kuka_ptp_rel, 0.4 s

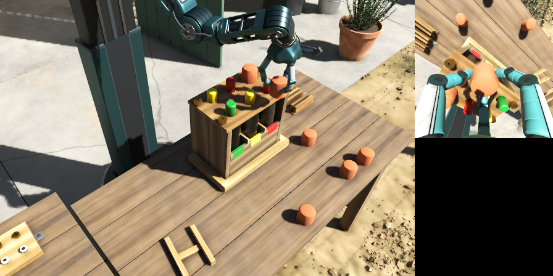R joints -11 40 76 41 -105 111, 568 162 361, 1 0 -100, 7 -100 1, 49, tips 0 -32 152, 29 17 152, -29 17 152. Torso joints 833. Base. Camera 1021 -643 1037, -48 50 -72, 73 69 0

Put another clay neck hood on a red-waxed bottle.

PTP_REL {A1 -4.51, A2 -5.41, A3 15.94, A4 -1.59, A5 -2.59, A6 14.65}
GRIP(34.5)
SET_index({index_x -1.0, index_y 0.0, index_z -0.2})
